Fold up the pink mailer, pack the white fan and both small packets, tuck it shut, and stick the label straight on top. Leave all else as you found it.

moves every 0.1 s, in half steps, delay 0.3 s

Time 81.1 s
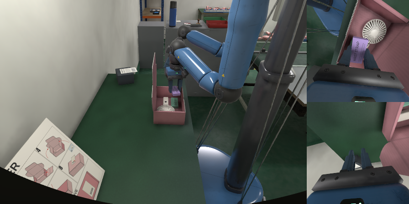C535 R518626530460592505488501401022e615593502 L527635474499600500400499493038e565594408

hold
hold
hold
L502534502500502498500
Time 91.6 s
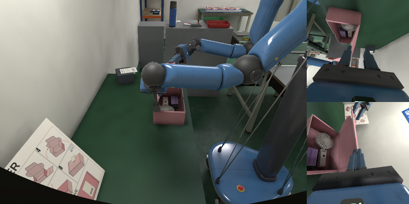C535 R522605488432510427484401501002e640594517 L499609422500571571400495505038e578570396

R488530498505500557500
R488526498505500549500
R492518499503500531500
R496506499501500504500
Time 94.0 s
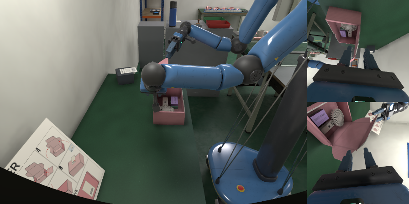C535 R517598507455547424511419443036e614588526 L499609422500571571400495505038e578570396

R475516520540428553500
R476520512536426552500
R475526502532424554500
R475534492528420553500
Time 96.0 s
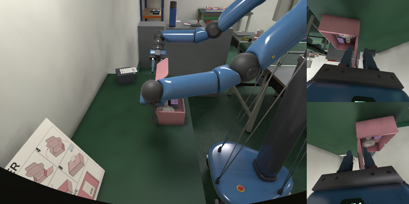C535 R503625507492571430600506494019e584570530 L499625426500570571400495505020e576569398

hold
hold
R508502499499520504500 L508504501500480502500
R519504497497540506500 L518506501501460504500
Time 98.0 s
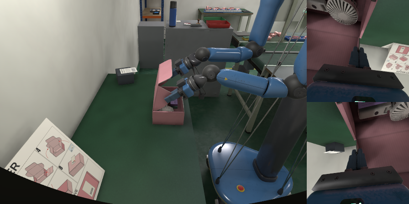C535 R516629494416554510488499401006e640594515 L514628438416554500501501400006e636594409

R514520500502498527500 L512518498500502528500
R510520500504498525500 L510518498498504524500
R508516501505496521500 L509516497499504522500
R508514501503494519500 L509514497499504520500
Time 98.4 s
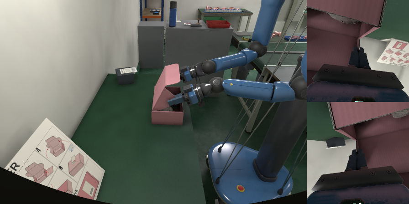C535 R520633494406532510489498401006e646594517 L517633437405533501499502400006e643593406

R510514502503494517500 L509512497497506518500
R508512503506494515500 L507512495496506516500
R508512503508492515500 L505510497496508516500
R504508501504494511500 L504506499498506510500
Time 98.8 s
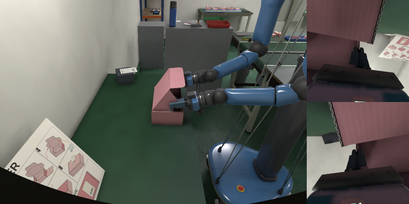C535 R521636494402518506494500400006e647594517 L519636437402518505495500400006e644593405

L502502500499502504500
hold
hold
hold
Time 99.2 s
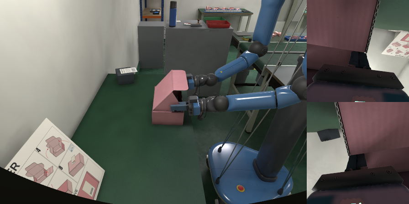C535 R522637495401512503497502400006e647594517 L519637437401512508492498400006e644593406

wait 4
R500500500500500500522
R502498500
R504498499
R510498500
R530496501 L502498500
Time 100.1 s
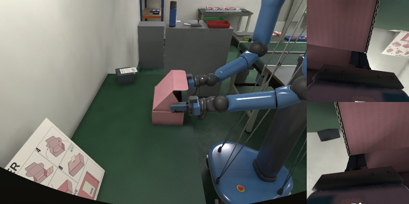C535 R522637495401512503497502400006e647594517 L519637437401512508492498400006e644593406

R549494499
R554492502500502500500
R549492512500508500500
R534494544500522498500
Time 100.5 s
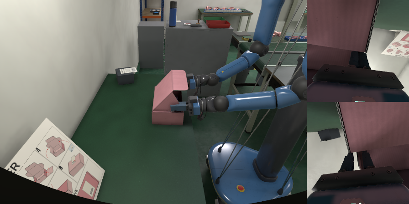C535 R527637494401512503497502400028e652593520 L519637437401513508492498400006e644593406

R521494576501536494508
R520480592509534491500
R522460596520526491516
R506448590527526484500
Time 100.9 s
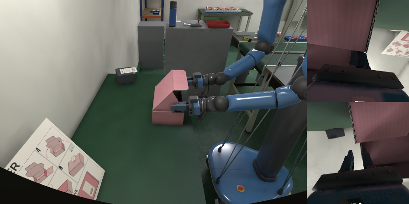C535 R536635503403514519482502402028e659592523 L519637437401512508492498400006e644593406

R488446575530528476508
R475446545530524466500
R469448517529518458500
R470450497525512453505
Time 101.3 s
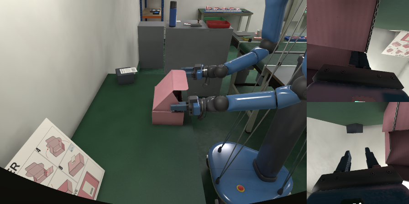C535 R538625523411521541464523410052e663591522 L519637437401512508492498400006e644593406

R473446480523506445500
R478442462522498435504
R485442439517482428500
R492442422512468421508
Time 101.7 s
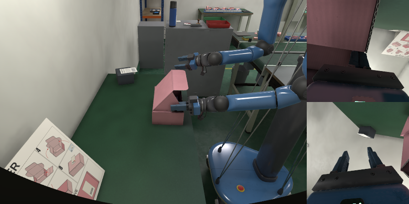C535 R532614523427541554470552420057e650593518 L519637437401512508492498400006e644593406

R497452417507460426500
R499466417502454436508
R498482419499448443500
R495492416498442449500
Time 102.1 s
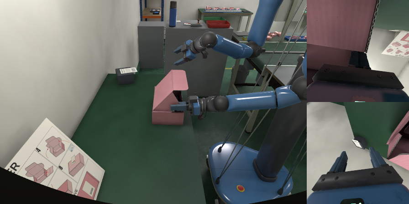C535 R530602507447571546521563425069e628592509 L519637437401513508492498400006e644593406

R488506407495432455500
R484518396490420458500
R478532395488416460500
R473542401490420462500
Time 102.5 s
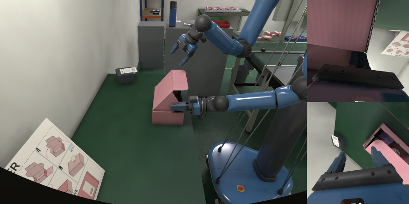C535 R529601488464590524573544447077e613587502 L519637437401512508492498400006e644593406

R480530434492446476500
R492512474495480491500
hold
hold
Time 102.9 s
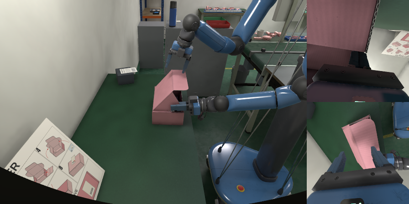C535 R524607468482598502598518493077e602581497 L519637437401513508492498400006e644593406

hold
hold
R498500500
R498500500
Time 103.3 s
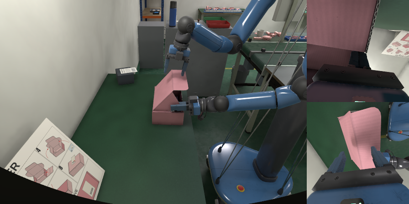C535 R524608468482598501598518494077e601581497 L519637437401512508492498400006e644593406

hold
hold
R498522500501498496500
R496540501499498492493
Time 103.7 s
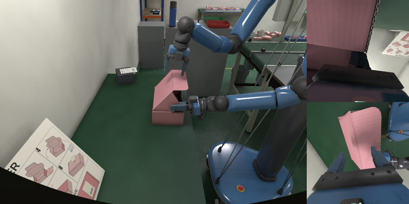C535 R523608468482598501598518494077e601581497 L519637437401512508492498400006e644593406

R498540502500498490500
R500534500500500490486
R500532500499500492500
R496528501499500492486
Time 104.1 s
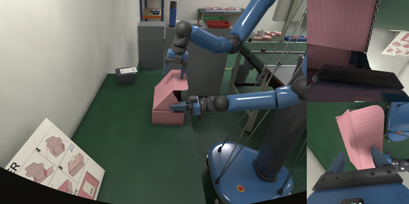C535 R523615468488599501599512495076e600581497 L519637437401512508492498400006e644593406

R492526501
R488524502500500498491
R490522502501500504500
R488516502500500510500 L500498502500500500522
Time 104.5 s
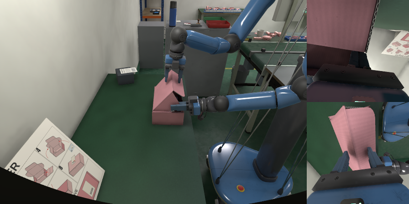C535 R522621468494600500600506495050e598579497 L519637437401512508492498400006e644593406

R494512501500500510500 L494498501
L490496500
L496496499
L508498499
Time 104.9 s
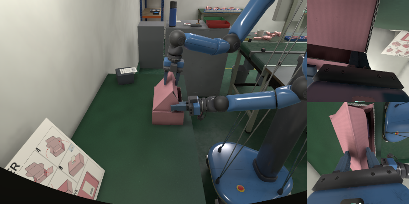C535 R521623468490599500599510495048e599580498 L519637437401512508492498400016e643593406

L529498498
L547494495
L554494492
L547494485500494500500
